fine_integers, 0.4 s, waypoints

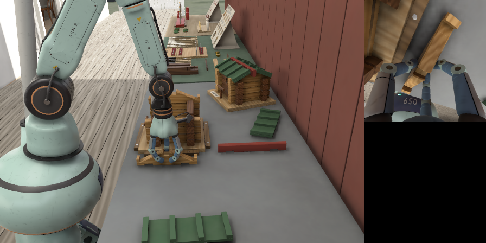R 272 -64 30, 0 -1 -100, -42 -91 1, 27, tips 0 -26 147, 17 12 145, -14 12 145. Base. Camera -27 -947 604, 34 83 -43, 92 -40 -5
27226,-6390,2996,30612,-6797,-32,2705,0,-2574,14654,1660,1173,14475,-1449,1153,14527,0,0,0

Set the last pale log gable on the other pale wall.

27395,-6159,4602,30613,-6798,-32,1107,0,-1663,14317,1146,681,14258,-854,459,14233,6,7,0
